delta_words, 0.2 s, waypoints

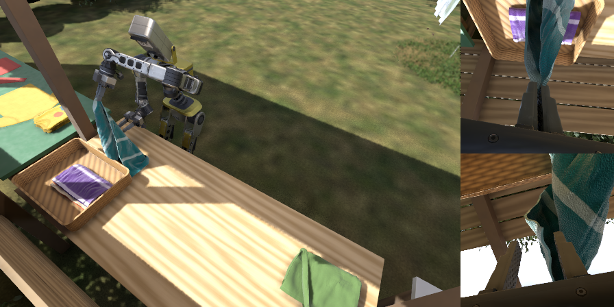R -588 965 1006, -52 5 -85, 86 0 -52, 42. L -595 697 928, -39 76 -51, 75 -6 -66, 3. Base. Camera 1936, 4 75 66, 100 -6 0

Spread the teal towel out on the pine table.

R left 7 up 1 near 14 cw 3 close 2 L right 0 tipaway 0 open 1 B500500500
